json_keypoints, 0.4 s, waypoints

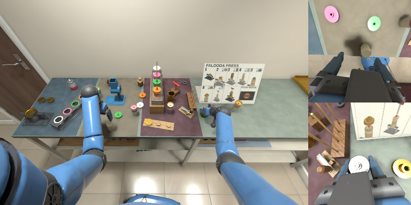R 739 -254 48, 62 17 -77, 26 -97 0, 54. L 516 395 129, 0 0 -100, 0 -100 0, 94. Base. Camera 106 12 844, 62 10 -77, 16 -99 0
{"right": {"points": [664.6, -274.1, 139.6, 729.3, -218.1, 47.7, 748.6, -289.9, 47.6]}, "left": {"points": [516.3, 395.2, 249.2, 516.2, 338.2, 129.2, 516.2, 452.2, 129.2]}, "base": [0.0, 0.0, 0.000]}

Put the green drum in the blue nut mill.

{"right": {"points": [645.3, -275.7, 191.3, 710.0, -222.3, 99.7, 726.6, -284.4, 97.8]}, "left": {"points": [507.7, 365.5, 244.7, 520.3, 307.0, 129.3, 532.4, 406.1, 123.7]}}
